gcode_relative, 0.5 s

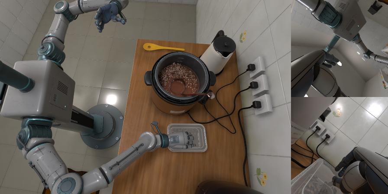R 754 -232 994, 65 0 -76, 76 1 65, 8, tips 15 33 121, 21 60 122, 4 53 123, -12 52 120, -28 75 108. L 406 269 1241, 35 -90 26, 94 35 -4, 93, tips 15 10 122, 22 -104 119, 4 -105 123, -13 -105 120, -28 -102 98. Camera 550 -272 1754, -1 33 -94, 100 -5 -2

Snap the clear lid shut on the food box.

T1 G91 G1 X2.6 Y0.2 Z-16.8 A0.0 B0.0 C0.0 S0.0
T1 M100 (thumb) -0.2 5.0 0.5
T1 M100 (index) 0.0 -7.4 -1.7
T1 M100 (middle) -0.2 -1.8 0.1
T1 M100 (ring) 0.0 -1.1 0.0
T1 M100 (little) -0.2 -8.1 -0.3
